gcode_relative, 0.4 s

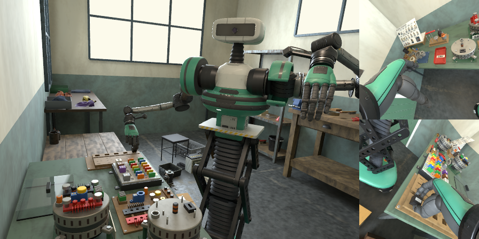R 73 -537 51, 2 2 -100, 59 81 3, 22, tips 15 28 124, 23 64 125, 6 65 125, -9 40 61, -21 40 55. L 379 330 439, 0 0 -100, -100 0 0, 96, tips 15 12 123, 21 -106 124, 4 -106 125, -13 -107 122, -28 -104 102. Base. Camera 1162 345 554, -86 -46 -22, -49 87 6

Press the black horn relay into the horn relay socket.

T1 G91 G1 X10.4 Y7.7 Z49.2 A0.4 B-0.1 C-2.5 S6.6
T1 M100 (ring) 0.1 0.8 -4.1
T1 M100 (little) -0.6 0.5 -2.6
